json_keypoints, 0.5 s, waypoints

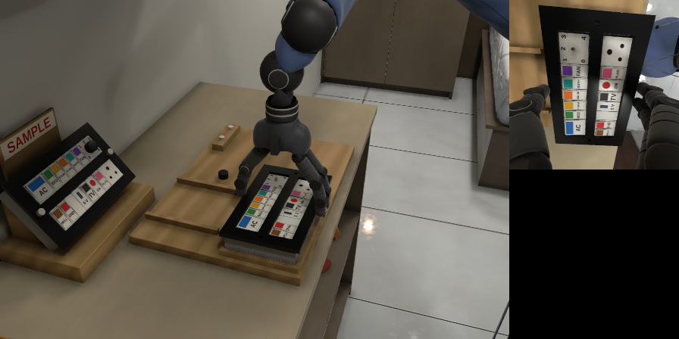R 695 25 89, -2 0 -100, -99 16 2, 150, tips 0 -89 176, 15 83 179, -15 83 179. Base. Camera 587 876 697, 16 -83 -54, -98 -18 -1
{"arm": {"points": [697.0, 24.8, 209.5, 778.3, 11.2, 87.7, 610.7, 38.9, 91.3], "thumb": [0.0, -89.1, 176.2], "index": [15.2, 83.4, 178.6], "middle": [-15.2, 83.1, 178.7]}, "base": [0.0, 0.0, 0.000]}

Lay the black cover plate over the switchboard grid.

{"arm": {"points": [696.6, 26.3, 203.4, 771.2, 13.3, 82.2, 617.9, 38.6, 84.7], "thumb": [0.0, -70.9, 181.2], "index": [15.2, 71.4, 181.8], "middle": [-15.2, 69.3, 182.1]}, "base": [0.0, -0.1, -0.001]}
